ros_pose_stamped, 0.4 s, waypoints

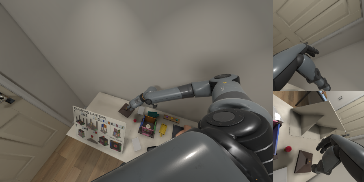R 484 -169 985, 38 2 -92, -7 100 -1, 48, tips 16 14 123, 26 79 124, 6 79 125, -13 40 67. L 369 431 1447, 84 -54 5, -53 -81 25, 96, tips 17 13 122, 29 -106 123, 6 -107 125, -18 -107 121. Base. Head -23 51. Camera 119 -31 1666, 58 -25 -78, -40 -92 0
right_pose: {position: {x: 0.4839, y: -0.1688, z: 0.9851}, orientation: {x: -0.038, y: 0.980, z: 0.002, w: 0.194}}
right_gripper: {position: 0.0484}
right_thumb: {thumb_x: 0.0162, thumb_y: 0.0141, thumb_z: 0.1234}
right_index: {index_x: 0.0265, index_y: 0.0789, index_z: 0.1245}
right_middle: {middle_x: 0.0056, middle_y: 0.0790, middle_z: 0.1246}
right_ring: {ring_x: -0.0131, ring_y: 0.0402, ring_z: 0.0669}
left_pose: {position: {x: 0.3694, y: 0.4314, z: 1.4470}, orientation: {x: 0.682, y: -0.106, z: 0.663, w: 0.289}}
left_gripper: {position: 0.0960}
left_thumb: {thumb_x: 0.0169, thumb_y: 0.0126, thumb_z: 0.1220}
left_index: {index_x: 0.0291, index_y: -0.1060, index_z: 0.1235}
left_middle: {middle_x: 0.0056, middle_y: -0.1069, middle_z: 0.1246}
left_ring: {ring_x: -0.0180, ring_y: -0.1070, ring_z: 0.1210}
base: {forward: 0.0000, left: 0.0000, turn_left: 0.000}
head: {pan: -0.410, tilt: 0.889}

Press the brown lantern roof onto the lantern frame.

right_pose: {position: {x: 0.5254, y: -0.1446, z: 0.9692}, orientation: {x: 0.207, y: 0.972, z: 0.030, w: 0.110}}
right_gripper: {position: 0.0478}
right_thumb: {thumb_x: 0.0164, thumb_y: 0.0142, thumb_z: 0.1234}
right_index: {index_x: 0.0264, index_y: 0.0790, index_z: 0.1245}
right_middle: {middle_x: 0.0056, middle_y: 0.0788, middle_z: 0.1245}
right_ring: {ring_x: -0.0131, ring_y: 0.0402, ring_z: 0.0670}
left_pose: {position: {x: 0.3700, y: 0.4316, z: 1.4466}, orientation: {x: 0.682, y: -0.106, z: 0.663, w: 0.289}}
